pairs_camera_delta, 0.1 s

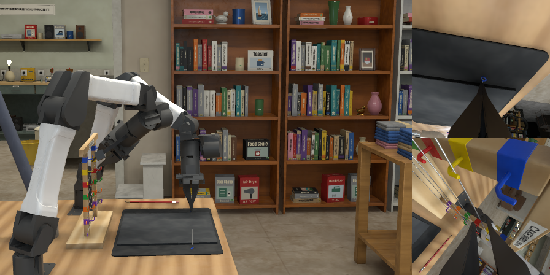R -291 65 1573, -65 46 61, -67 -72 -16, 18. L -45 214 1761, 3 96 -28, 100 -2 4, 0. Camera 1303, 0 -99 -14

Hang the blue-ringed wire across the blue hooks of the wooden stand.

R: position x=+0 y=+0 z=+0 rotation rx=+0.0 ry=+0.0 rz=+0.0 | L: rotation rx=+0.0 ry=+0.0 rz=+0.1
